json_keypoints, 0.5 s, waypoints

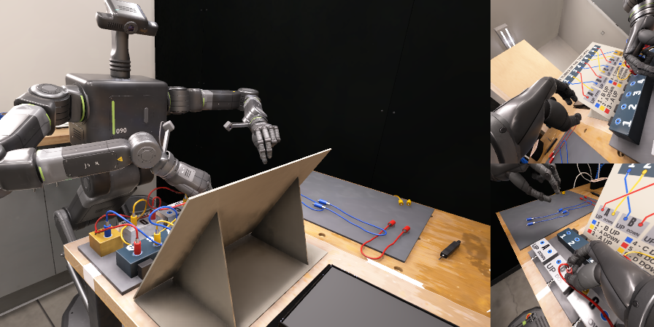R 420 7 936, -36 49 -79, 84 53 -5, 7, tips 15 35 124, 24 56 125, 5 58 124, -10 43 56, -22 42 51. L 507 192 1033, 60 -31 -74, -49 59 -64, 26, tips 15 -27 124, 23 -67 125, 6 -67 125, -10 -40 66, -21 -39 60. Base. Camera 1002 -515 1292, -60 74 -32, 76 65 8
{"right": {"points": [463.3, -51.9, 1031.2, 409.1, 0.2, 936.7, 431.9, 14.6, 935.4], "thumb": [15.1, 35.0, 124.3], "index": [24.2, 56.3, 125.0], "middle": [5.5, 57.6, 124.4], "ring": [-9.9, 42.9, 56.1], "little": [-21.9, 41.8, 50.6]}, "left": {"points": [435.6, 229.9, 1121.7, 495.8, 205.8, 1018.2, 518.3, 179.0, 1047.6], "thumb": [15.1, -26.5, 123.9], "index": [23.3, -67.2, 125.3], "middle": [6.0, -67.3, 125.1], "ring": [-9.8, -40.3, 66.1], "little": [-21.4, -39.1, 59.6]}, "base": [0.0, 0.0, 0.000]}

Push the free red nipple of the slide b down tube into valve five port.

{"right": {"points": [462.7, -52.1, 1027.2, 411.4, 1.6, 932.5, 428.3, 12.3, 931.5], "thumb": [16.3, 49.9, 119.4], "index": [22.1, 50.3, 123.0], "middle": [5.8, 52.7, 122.4], "ring": [-10.0, 42.7, 56.0], "little": [-21.4, 41.4, 50.8]}, "left": {"points": [435.6, 229.9, 1121.6, 495.9, 205.7, 1018.2, 518.3, 179.1, 1047.4], "thumb": [15.7, -27.5, 123.7], "index": [23.3, -67.5, 125.2], "middle": [5.4, -67.3, 125.2], "ring": [-9.9, -39.8, 65.9], "little": [-21.0, -39.2, 59.0]}, "base": [0.0, 0.3, 0.000]}
